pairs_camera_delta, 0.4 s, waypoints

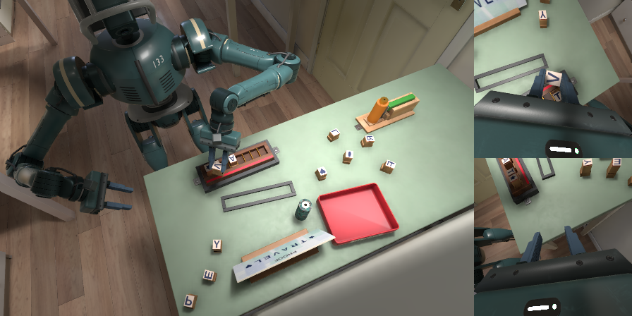R -334 124 813, 71 28 64, 12 86 -50, 45. L -60 25 823, -12 86 50, -94 -26 22, 28. Base. Camera 884, -7 -49 -87

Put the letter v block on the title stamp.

R: position x=+0 y=+0 z=+0 rotation rx=+0.0 ry=-0.1 rz=+0.1 | L: position x=+52 y=-48 z=+64 rotation rx=+2.9 ry=+19.1 rz=+33.2 grip=-7 | base forward=+0 left=+0 turn_left=+0.0
